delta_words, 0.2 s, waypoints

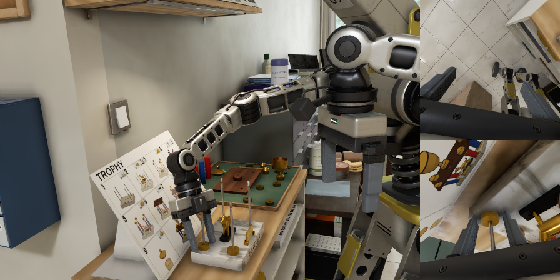R -49 488 862, 20 93 -31, 84 0 55, 42. L 196 230 542, 0 100 0, -18 0 98, 110. Base. Camera 535, -2 25 97, 100 6 0

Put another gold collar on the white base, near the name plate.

R up 23 L right 0 B500500500
